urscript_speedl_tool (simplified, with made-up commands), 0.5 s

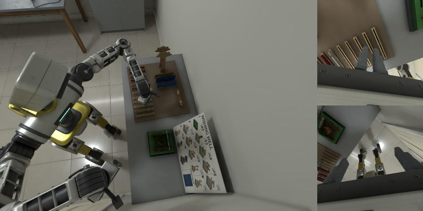R -156 674 -18, 0 100 0, -50 0 -86, 110. L -28 986 441, 14 99 -8, -45 0 -89, 13. Base. Camera 1123, 4 92 40, 100 -4 0

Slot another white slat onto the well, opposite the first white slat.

right: speedl(in_tool([0.000, 0.000, 0.000, 0.00, 0.00, 0.00]), a=5)
right: rq_move(0)
left: speedl(in_tool([-0.158, -0.097, -0.010, 0.12, 0.00, -0.73]), a=5)
left: rq_move(226)
set_base([0.000, 0.000, 0.000])
